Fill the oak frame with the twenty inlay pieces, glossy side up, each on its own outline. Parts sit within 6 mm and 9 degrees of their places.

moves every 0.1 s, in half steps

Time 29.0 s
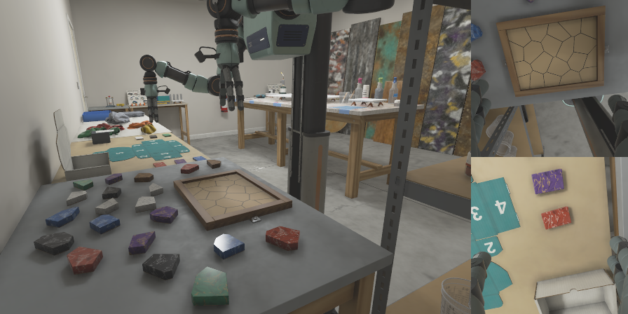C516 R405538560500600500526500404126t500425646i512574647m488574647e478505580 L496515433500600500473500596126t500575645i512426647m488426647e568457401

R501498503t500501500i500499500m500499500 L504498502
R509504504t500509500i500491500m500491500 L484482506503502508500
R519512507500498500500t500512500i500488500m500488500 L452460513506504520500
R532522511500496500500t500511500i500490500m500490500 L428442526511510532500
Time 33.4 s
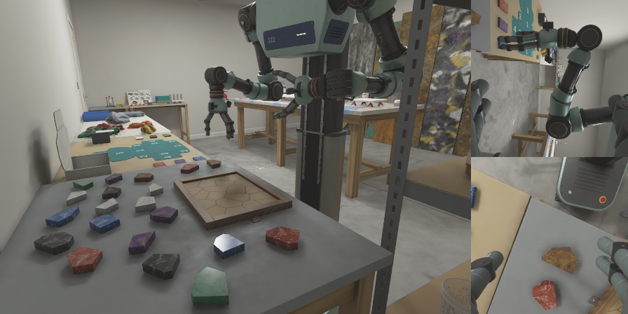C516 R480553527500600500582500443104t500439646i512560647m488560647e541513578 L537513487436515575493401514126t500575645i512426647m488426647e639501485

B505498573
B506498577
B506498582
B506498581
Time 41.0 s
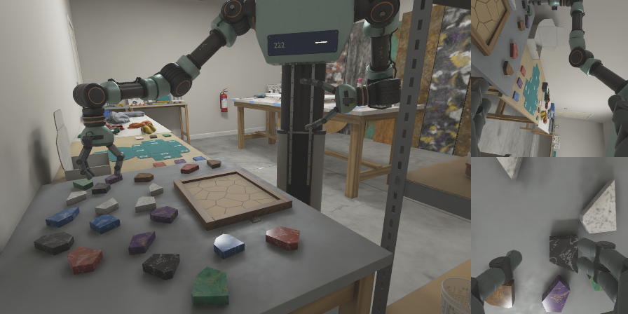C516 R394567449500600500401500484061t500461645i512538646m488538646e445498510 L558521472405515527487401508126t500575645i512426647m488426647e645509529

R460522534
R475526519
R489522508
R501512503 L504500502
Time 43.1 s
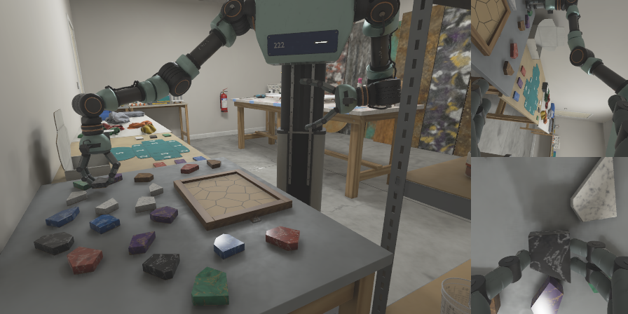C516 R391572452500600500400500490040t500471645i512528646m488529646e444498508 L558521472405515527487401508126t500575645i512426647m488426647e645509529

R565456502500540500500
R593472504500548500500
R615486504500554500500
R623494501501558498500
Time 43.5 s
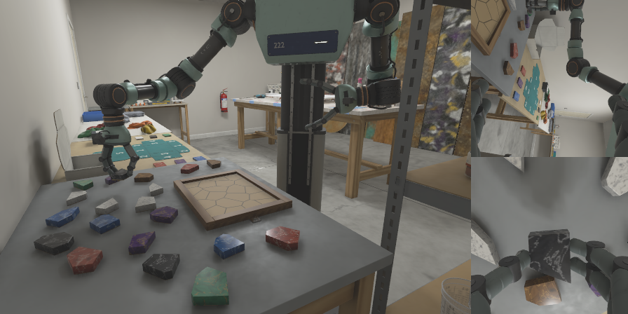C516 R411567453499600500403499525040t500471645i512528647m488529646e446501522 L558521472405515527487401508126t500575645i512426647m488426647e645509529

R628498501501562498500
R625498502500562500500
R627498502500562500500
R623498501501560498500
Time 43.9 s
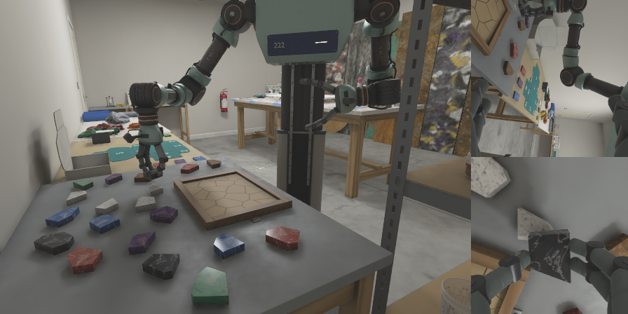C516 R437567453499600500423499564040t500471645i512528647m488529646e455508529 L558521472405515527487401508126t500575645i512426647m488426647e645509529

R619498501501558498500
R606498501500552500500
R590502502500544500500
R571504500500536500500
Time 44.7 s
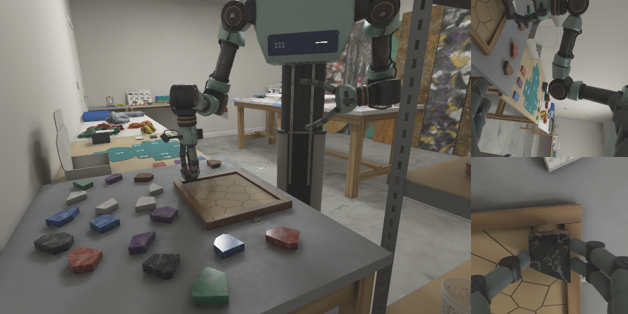C516 R463569453500600501458499591040t500471645i512528647m488529646e478520530 L558521472405515527487401508126t500575645i512426647m488426647e645509529

R502500501498500499500
R502498501
hold
hold
R500502500
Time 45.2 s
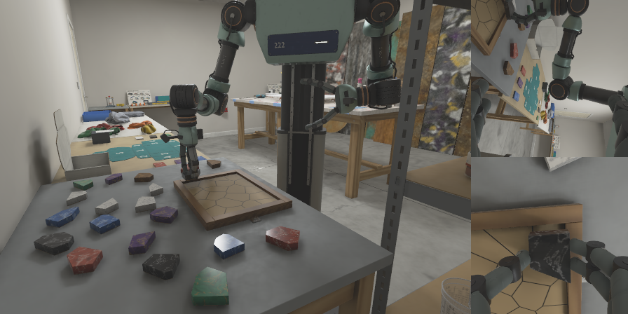C516 R463569453501600500458500591040t500471645i512528647m488529646e478520530 L558521472405515527487401508126t500575645i512426647m488426647e645509529

R500508500
R500512500
R499514502
R500514500
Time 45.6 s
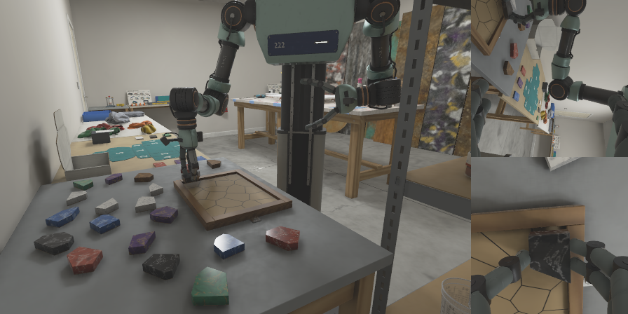C516 R463572453501600500458500591040t500471645i512528647m488529646e479521530 L558521472405515527487401508126t500575645i512426647m488426647e645509529

R502512501499500502500
R502508501
R501506503
hold
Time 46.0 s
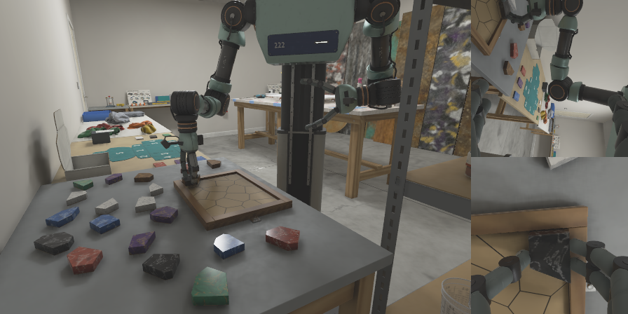C516 R463574453500600500458500591040t500471645i512528647m488529646e480521530 L558521472405515527487401508126t500575645i512426647m488426647e645509529

hold
R500500500
hold
hold
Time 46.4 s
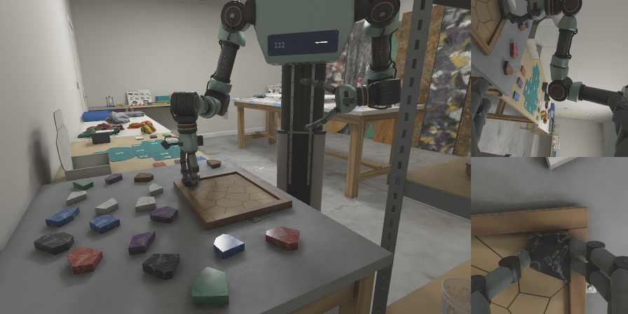C516 R463574453500600500458500591040t500471645i512528647m488529646e480521530 L558521472405515527487401508126t500575645i512426647m488426647e645509529

R502498501
hold
Rt500505499i500496499m500496499
R501500503t500501500i500499500m500499500
Rt500498500i500502500m500502500
Rt500497500i500503500m500503500
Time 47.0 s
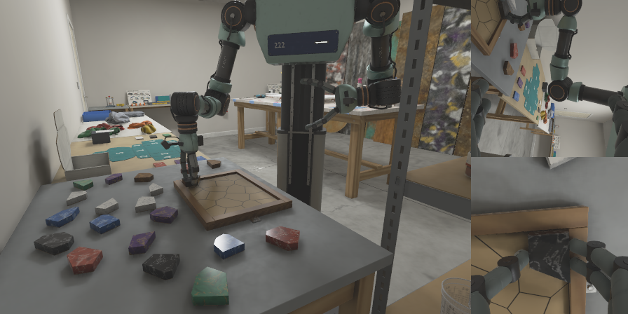C516 R463574453500600500458500591043t500469645i512529647m488530646e480521530 L558521472405515527487401508126t500575645i512426647m488426647e645509529

R500494500t500497500i500505500m500504500
R500482500t500494500i500508500m500506500
R489470504500496500500i500506500
R471464511500490500500m500503500
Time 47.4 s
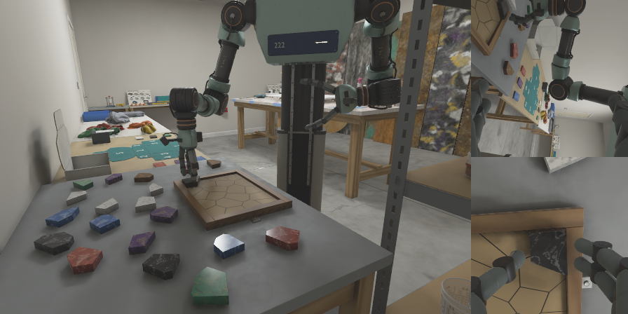C516 R461570453500600500456500590055t500464645i512536647m488535646e478520531 L558521472405515527487401508126t500575645i512426647m488426647e645509529

R442468519500480500500
R415482526500472500500
R393494534500466500500
R384498536500462500500
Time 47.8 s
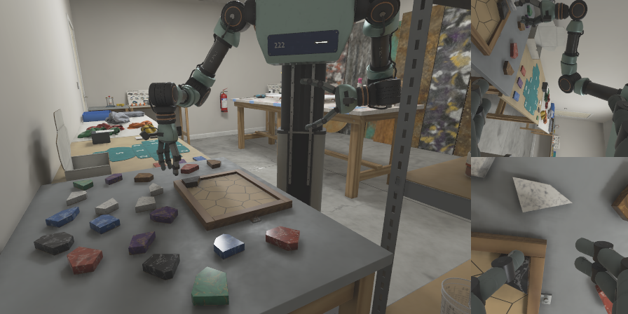C516 R443567459500600500439500579056t500463645i512536646m488536646e459510536 L558521472405515527487401508126t500575645i512426647m488426647e645509529

R381496537500460500500
R378496538500460500500
R381498537500460500500
R380498539500460500500
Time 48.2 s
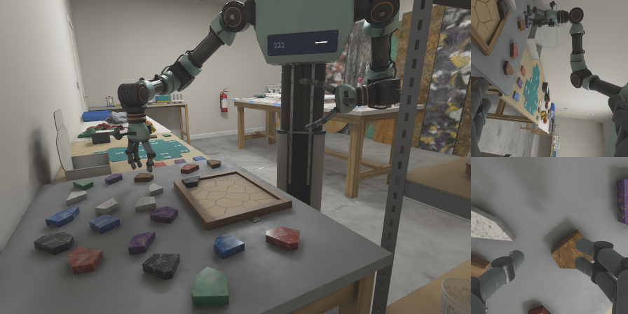C516 R417567467500600500418500558056t500463645i512536646m488536646e443494540 L558521472405515527487401508126t500575645i512426647m488426647e645509529

R384498536500462500500
R389498534499464502500
R407504529499468502500
R424512524499472502500
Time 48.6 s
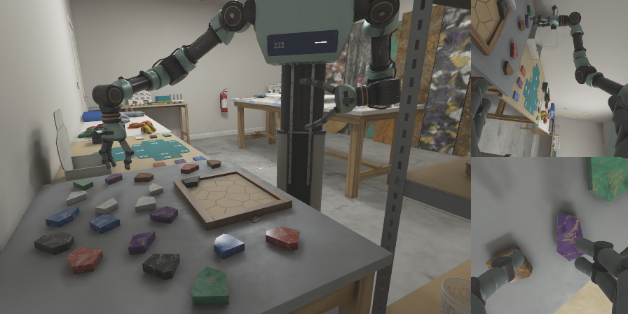C516 R395568473500600500407500536056t500463645i512536646m488536646e437488537 L558521472405515527487401508126t500575645i512426647m488426647e645509529

R452520517500480500500
R476520509499486502500
R489514504501492503500
R499506502
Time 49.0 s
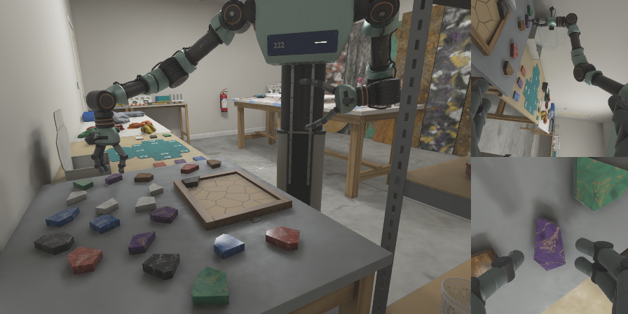C516 R389572475500600500404500528056t500463645i512536646m488536646e438491533 L558521472405515527487401508126t500575645i512426647m488426647e645509529

hold
hold
hold
R504512502500498500500t500504500i500496500m500496500
R504526502t500505500i500495500m500495500
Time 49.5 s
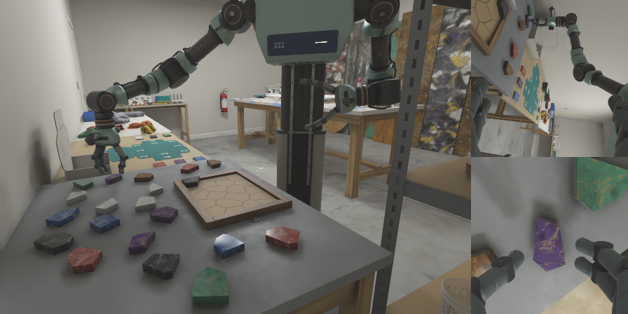C516 R389573475500600501404500528055t500464645i512536647m488535646e439492533 L558521472405515527487401508126t500575645i512426647m488426647e645509529

R504528502t500505500i500495500
R502520501t500505500i500495500m500495500
Rt500505500i500495500m500495500
R504500500t500505500i500495500m500495500
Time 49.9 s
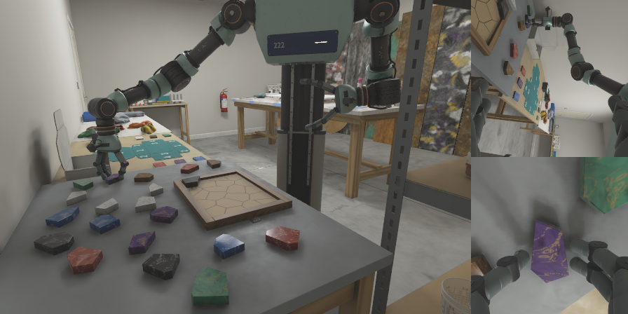C516 R390578475500600500404500527043t500470645i512530647m488529647e441494530 L558521472405515527487401508126t500575645i512426647m488426647e645509529

Rt500505500i500495500m500495500
Rt500505500i500495500m500495500
Rt500500499i500495500m500501500
Rt500499500i500495500m500501500
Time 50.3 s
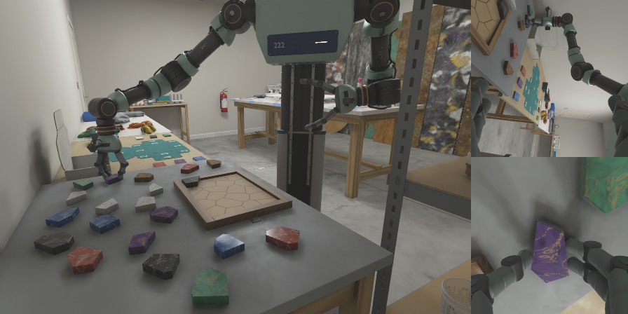C516 R390578475500600501404500527036t500473646i512525647m488527647e441494530 L558521472405515527487401508126t500575645i512426647m488426647e645509529

Rt500503499i500499499m500498499
R502496501t500508499i500498499m500494499
R502484501t500512497i500496498m500492498
R502472501500496500500t500511497i500493498m500492498
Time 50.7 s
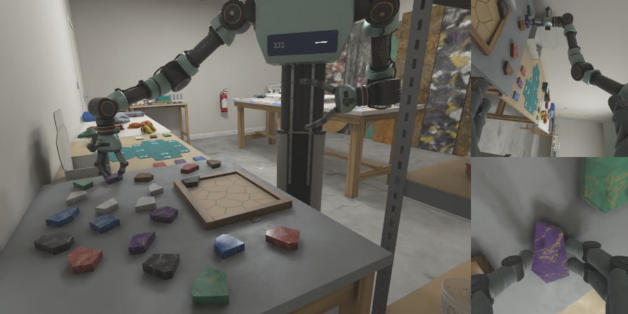C516 R390577475500600501404500527034t500475645i512524646m488527647e440494531 L558521472405515527487401508126t500575645i512426647m488426647e645509529

R508460497500482500500m500491498
R519456492498462499500
R542460480498444499500
R562468472500428500500
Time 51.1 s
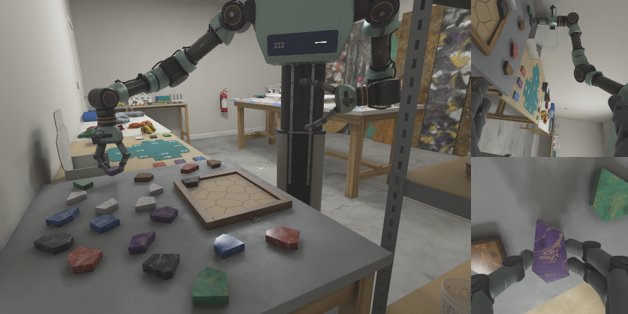C516 R394569473500600500400500503033t500475645i512524646m488526646e438489535 L558521472405515527487401508126t500575645i512426647m488426647e645509529

R577482463500420500500
R584490458500414500500
R586496459500412500500
R587498457500410500500
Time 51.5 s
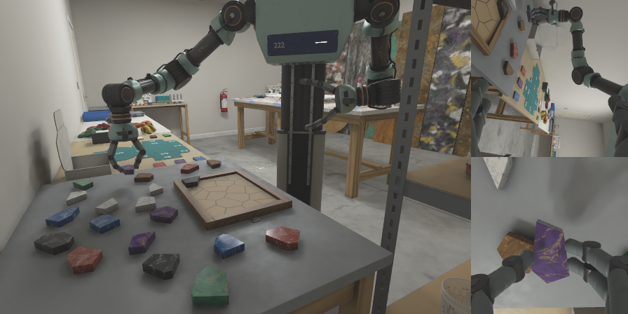C516 R410567465500600500416500446033t500475645i512524646m488526646e441494536 L558521472405515527487401508126t500575645i512426647m488426647e645509529

R586498459501412498500
R587498457501412498500
R584498458498414499500
R587498457498410499500
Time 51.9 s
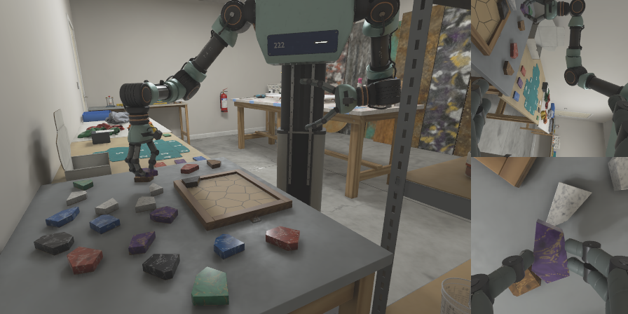C516 R427567456500600500465500406033t500475645i512524646m488526646e450504532 L558521472405515527487401508126t500575645i512426647m488426647e645509529

R584496458500410500500
R587498457500410500500
R587498457500412500500
R586498459500412500500
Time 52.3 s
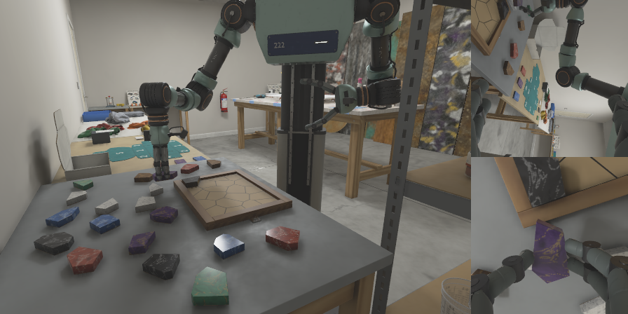C516 R445567447500600500527500404033t500475645i512524646m488526646e464515524 L558521472405515527487401508126t500575645i512426647m488426647e645509529

R587498457500410500500
R583498460500412500500
R581500461500416500500
R572500465500424500500
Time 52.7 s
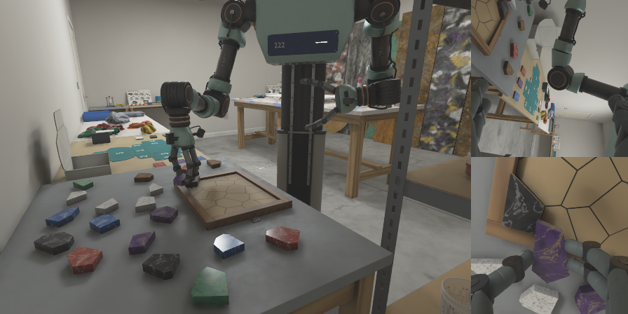C516 R462567438500600500578500438033t500475645i512524646m488526646e482522514 L558521472405515527487401508126t500575645i512426647m488426647e645509529

R560502471500436500500
R548504478500448500500
R531508486500464500500
R519508493500476500500
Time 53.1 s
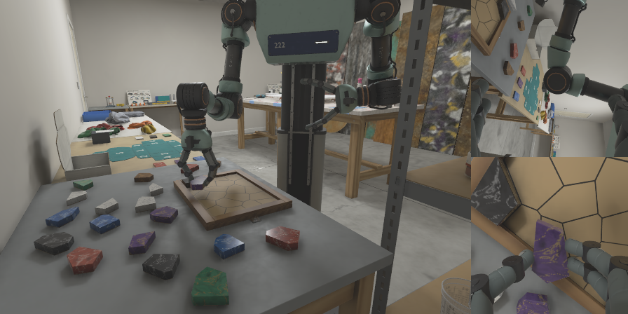C516 R472568433500600500596500471033t500475645i512524646m488526646e494523508 L558521472405515527487401507126t500575645i512426647m488426647e645509529

R507504499500488500500
hold
hold
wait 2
R499500502
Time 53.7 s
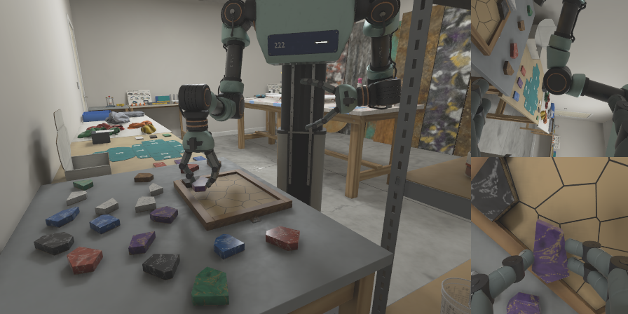C516 R473569432500600501597500476033t500475645i512524646m488526646e495523508 L558521472405515527487401508126t500575645i512426647m488426647e645509529

hold
hold
hold
R499500502
R499504502
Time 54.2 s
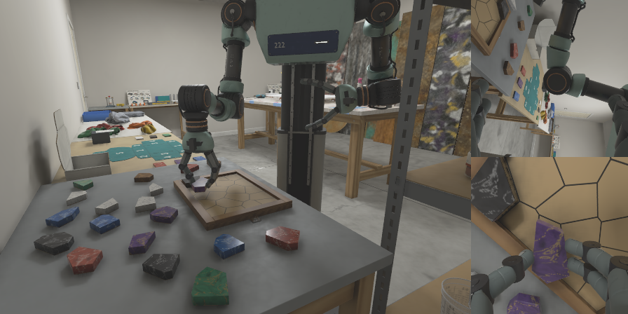C516 R473570432500600501597500476033t500475645i512524646m488526646e495523508 L558521472405515527487401508126t500575645i512426647m488426647e645509529

R501510503
R501512503
R502514501
R502514501
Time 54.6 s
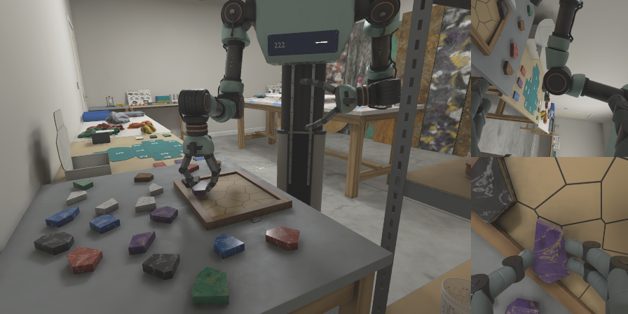C516 R473573432500600501597500476033t500475645i512524646m488526646e495523508 L558521472405515527487401508126t500575645i512426647m488426647e645509529

R501510503
R499506502
hold
R499500502498500499500
